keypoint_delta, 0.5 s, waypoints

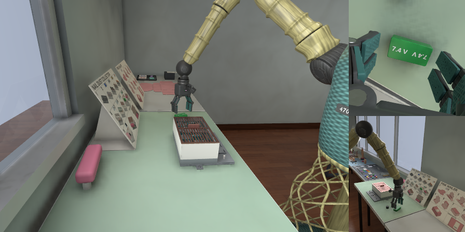R 57 373 1060, 0 100 -1, -87 0 -49, 83. Base. Camera 426, 1 36 93, 100 -4 0

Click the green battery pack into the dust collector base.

R496531495498501502499500501 B500500500
